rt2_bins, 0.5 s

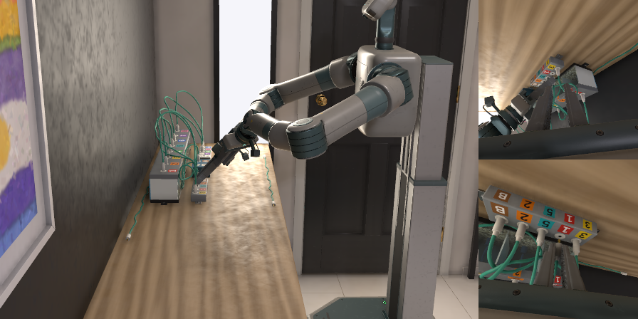R 725 -94 70, 69 18 -70, -26 97 0, 12. L 632 70 194, 46 -54 -70, 76 64 0, 22. Base. Camera 596 2140 827, -1 -96 -29, -100 1 1

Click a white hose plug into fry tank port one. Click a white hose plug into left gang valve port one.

0 127 128 118 128 130 128 255 128 128 128 128 128 128 211 128 128 128
